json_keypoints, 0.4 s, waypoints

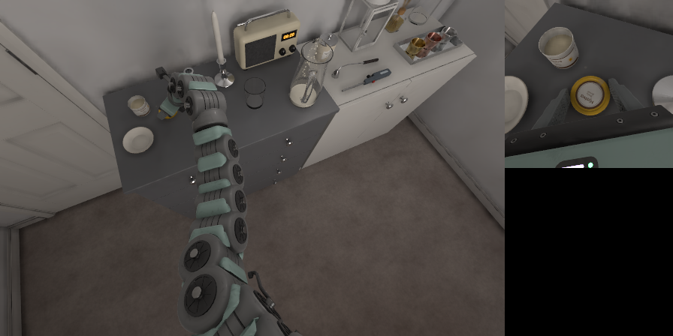R 846 174 21, 42 49 -77, 76 -65 0, 71. Base. Camera 274 -15 679, 35 -9 -93, -26 -97 0
{"arm": {"points": [795.8, 115.7, 112.9, 811.4, 203.8, 20.9, 880.4, 144.7, 20.9]}, "base": [0.0, 0.0, 0.000]}

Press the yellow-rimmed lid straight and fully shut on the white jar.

{"arm": {"points": [795.6, 130.3, 168.5, 816.2, 214.0, 76.4, 875.5, 163.3, 76.5]}, "base": [0.0, -0.1, 0.000]}
